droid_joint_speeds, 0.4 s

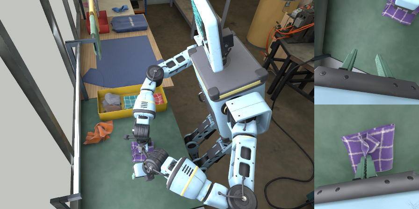R joints 106 -16 -111 58 95 -73 77, 472 127 33, 0 -5 -100, -6 -100 5, 3. L joints 94 68 -73 113 78 -73 -40, 509 322 164, 33 -17 -93, -94 -12 -31, 49. Torso joints 445. Base. Camera 522 714 1086, -14 -65 -75, -98 19 2

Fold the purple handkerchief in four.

[-0.02, 0.00, 0.02, 0.00, -0.03, 0.07, 0.00, 0.85, 0.00, 0.00, 0.00, 0.00, 0.00, 0.00, 0.00, 0.55, 0.000, 0.000, 0.000, 0.000]
